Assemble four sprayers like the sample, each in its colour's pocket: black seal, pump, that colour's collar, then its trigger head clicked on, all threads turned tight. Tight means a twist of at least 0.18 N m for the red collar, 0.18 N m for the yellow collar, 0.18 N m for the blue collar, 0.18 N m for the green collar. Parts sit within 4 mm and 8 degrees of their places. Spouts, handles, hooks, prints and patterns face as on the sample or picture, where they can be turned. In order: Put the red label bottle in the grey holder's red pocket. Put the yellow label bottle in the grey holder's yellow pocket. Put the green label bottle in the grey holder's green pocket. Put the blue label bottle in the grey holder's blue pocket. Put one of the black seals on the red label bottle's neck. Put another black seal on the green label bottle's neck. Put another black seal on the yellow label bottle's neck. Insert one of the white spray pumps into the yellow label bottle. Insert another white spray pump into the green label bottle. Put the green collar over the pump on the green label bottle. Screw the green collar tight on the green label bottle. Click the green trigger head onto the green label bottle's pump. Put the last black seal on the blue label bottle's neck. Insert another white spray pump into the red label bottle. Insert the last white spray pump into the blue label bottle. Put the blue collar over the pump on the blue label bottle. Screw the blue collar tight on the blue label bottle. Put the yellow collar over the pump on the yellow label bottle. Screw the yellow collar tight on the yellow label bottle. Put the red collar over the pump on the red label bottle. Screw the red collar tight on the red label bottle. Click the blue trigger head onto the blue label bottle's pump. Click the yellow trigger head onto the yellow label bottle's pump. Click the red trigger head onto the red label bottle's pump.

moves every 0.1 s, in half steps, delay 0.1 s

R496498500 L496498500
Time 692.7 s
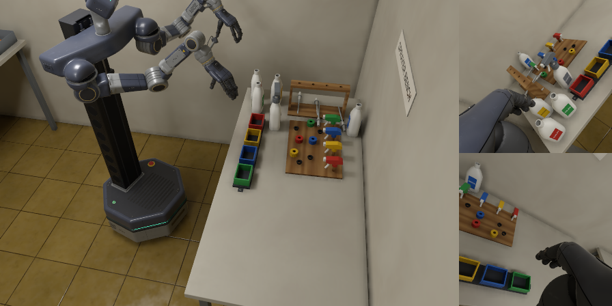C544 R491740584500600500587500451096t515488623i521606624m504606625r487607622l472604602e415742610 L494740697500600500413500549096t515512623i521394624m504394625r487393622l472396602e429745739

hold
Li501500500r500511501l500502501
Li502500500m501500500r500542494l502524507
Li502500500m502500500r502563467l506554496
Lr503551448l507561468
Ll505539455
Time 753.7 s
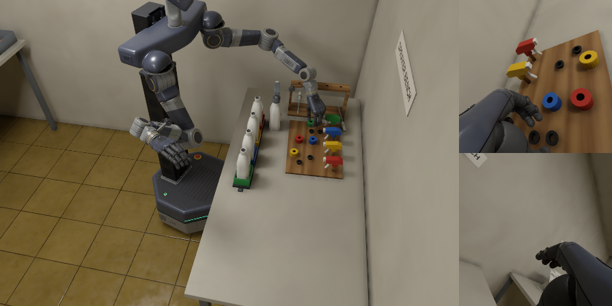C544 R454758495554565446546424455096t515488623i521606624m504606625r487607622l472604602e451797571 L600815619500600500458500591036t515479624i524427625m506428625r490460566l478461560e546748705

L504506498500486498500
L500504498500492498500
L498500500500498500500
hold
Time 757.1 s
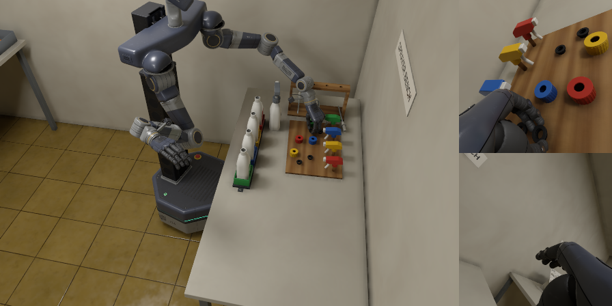C544 R454758495554565446546424455096t515488623i521606624m504606625r487607622l472604602e451797571 L600828619500600500449499586018t515470624i524436626m506437624r490459558l479460553e546752702

L498454502500512500500
L496446502500514500500
L492438501500516500500r499499499l500499499e505472508
L490430503500520500500e505468508
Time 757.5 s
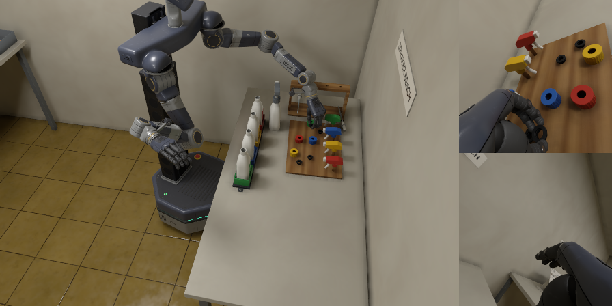C544 R454758495554565446546424455096t515488623i521606624m504606625r487607622l472604602e451797571 L600818619500600500456499590018t515470624i524436626m506437624r490458556l478459552e546749704

L484422503500524500500e503468510
L478414504500526500500e503466510
L470408506500526500500e501464514
L462404505500528500500e501462512
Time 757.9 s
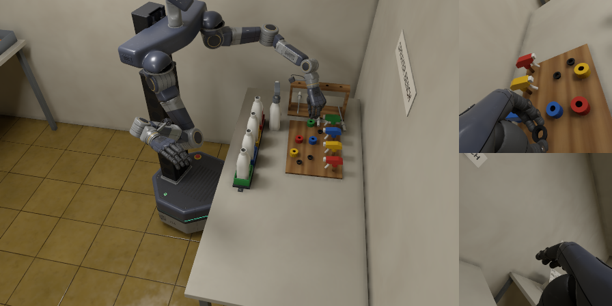C544 R454758495554565446546424455096t515488623i521606624m504606625r487607622l472604602e451797571 L597801619500600501472499596018t515470624i524436626m506437624r489457556l478458551e547741707

L453406509500530502500e499466512
L445410510500530502500e497464516
L437416512500530500500
L429422513500530500500
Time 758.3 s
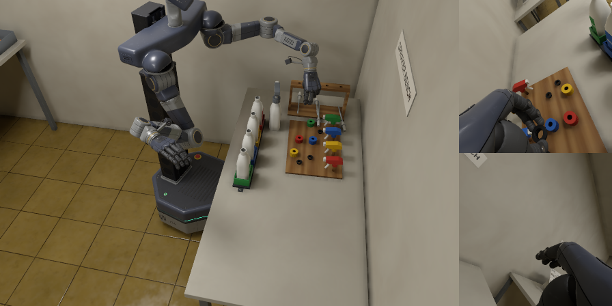C544 R454758495554565446546424455096t515488623i521606624m504606625r487607622l472604602e451796571 L589783621500600500492500600018t515470624i524436626m506437624r489457556l478458551e546733712

L423426513500530502500
L417432514502530502500e493468514
L411444516502530502500e491470517
L404456519500530502500e488484523
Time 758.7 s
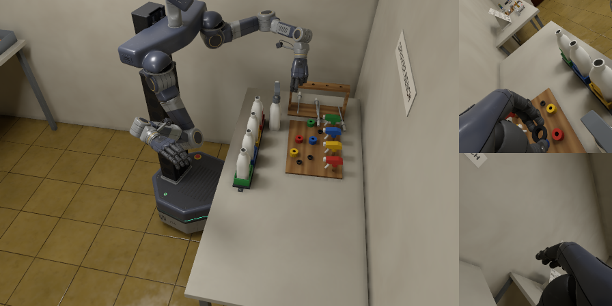C544 R454758495554565446546424455096t515488623i521606624m504606625r487607622l472604602e451797571 L570764624501600501518499598018t515470624i524436626m506437624r489457556l478458551e544726716

L402478523500530502500e488500525
L404508529500530502500e488516525
L410532532500526502500e486528529
L416548530500520502500e484534531
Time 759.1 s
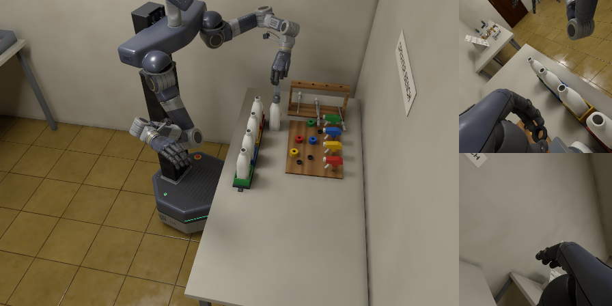C544 R454758495554565446546424455096t515488623i521606624m504606625r487607622l472604602e451797571 L549760629501600501540499592018t515470624i524436626m506437624r489457556l478458551e541726723

L428556525500512500500e484532531
L444558520
L463552513
L479544507
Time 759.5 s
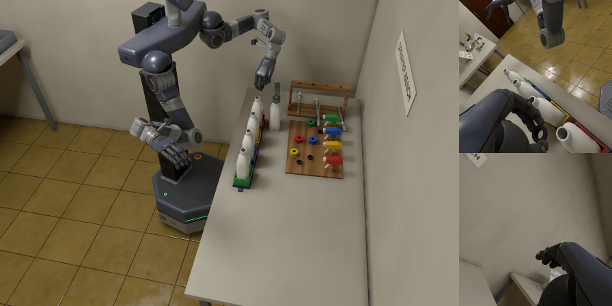C544 R454758495554565447546424455096t515488623i521606624m504606625r487607622l472604602e451797570 L534772634501600501549499587018t515470624i524436626m506437624r489457556l478458551e537733730

L492530503
L498512502
hold
hold
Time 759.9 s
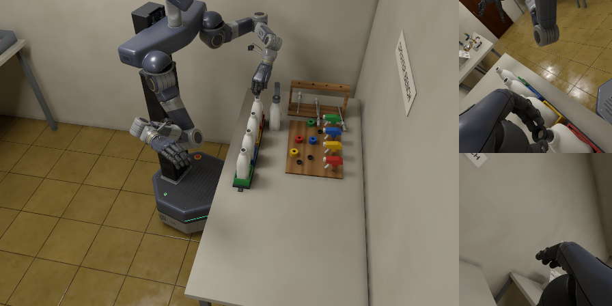C544 R454758495554565446546424455096t515488623i521606624m504606625r487607622l472604602e452797570 L531778635500600501549499587018t515470624i524436626m506437624r489457556l478458551e536737731

L496512500500500502500
L496524498500500504500e500512498
L498520498e500508498
L498512500e500504498
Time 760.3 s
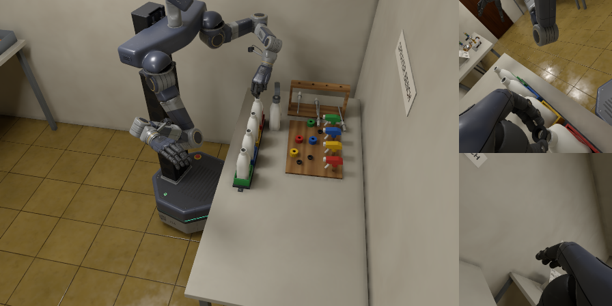C544 R454758495554565446546424455096t515488623i521606624m504606625r487607622l472604602e451797571 L531781635499600501549500587018t515470624i524436626m506437624r489457556l478458551e535738731

L498508500
L498504500
L498504502
L498504502
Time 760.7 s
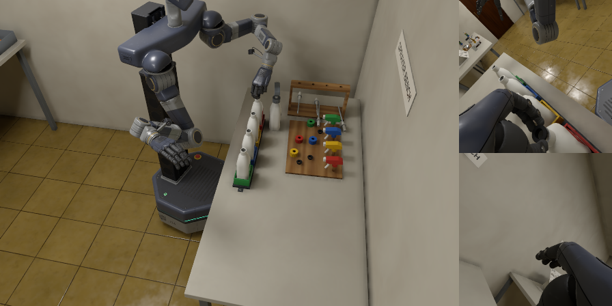C544 R454758495554565447546424455096t515488623i521606624m504606625r487607622l472604602e451796571 L531783634499600500549500587018t515470624i524436626m506437624r489457556l478458551e535739731

hold
L498502500500502500500
L498502500500506500500
L498502502500512500500
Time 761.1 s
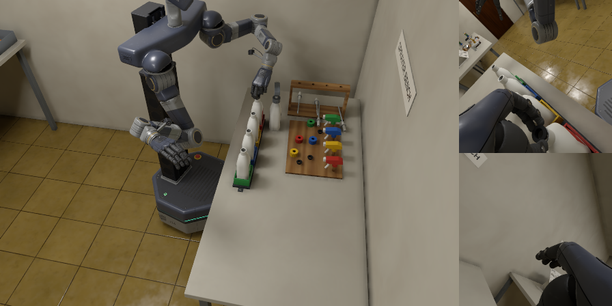C544 R454758495554565446546424455096t515488623i521606624m504606625r487607622l472604602e451796571 L531784634499600500550500587018t515470624i524436626m506437624r489457556l478458551e535740731

L498502502500520500500t502486496m500504499
L498502500500524500500
L500502500500528500500
L500500500500532500500e518496473
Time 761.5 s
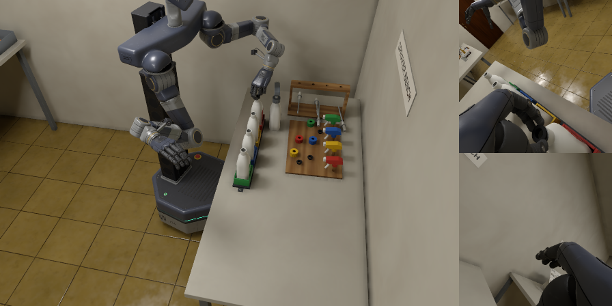C544 R454758495554565446546424455096t515488623i521606624m504606625r487607622l472604602e451796571 L531785634499600501561500579018t515470624i524436626m506437625r489457556l478458551e537741728

L498502500500532500500
L498502502500530500500
L498502502500528500500
L498502500500522500500
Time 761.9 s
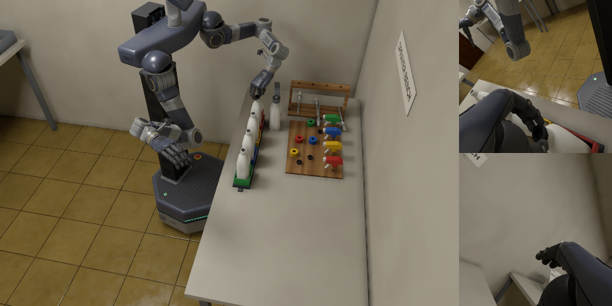C544 R454758495554565446546424455096t515488623i521606624m504606625r487607622l472604602e451797571 L531785634498600501578501563018t516470624i524436626m506437625r489457556l478458551e541741722

L498502500500512500500
hold
hold
L498506502500500498500t499487496i498509497
